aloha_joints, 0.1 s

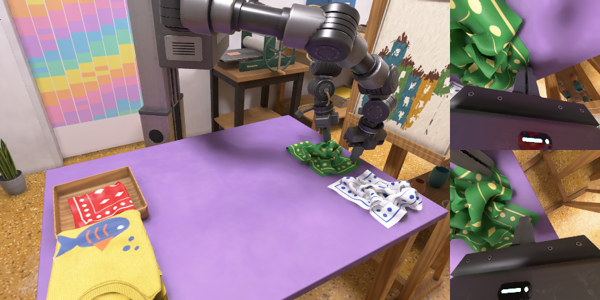R joints 86 13 -130 60 -42 26 -140, 614 -176 818, -7 22 -97, 96 29 0, 0. L joints 75 -12 -107 64 -62 -22 147, 541 -87 816, 28 -9 -96, 30 96 0, 2. Torso joints 788. Base. Camera 313 -1035 1335, -14 84 -52, 99 16 0
[1.307, -0.201, -1.867, 1.123, -1.082, -0.380, 2.571, 0.02, 1.502, 0.231, -2.277, 1.052, -0.738, 0.451, -2.440, 0.00, 0.788, 0.000, 0.000, 0.000]

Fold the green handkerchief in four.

[1.305, -0.170, -1.878, 1.222, -1.050, -0.486, 2.617, 0.00, 1.539, 0.228, -2.280, 1.095, -0.777, 0.421, -2.409, 0.15, 0.788, 0.000, 0.000, 0.001]
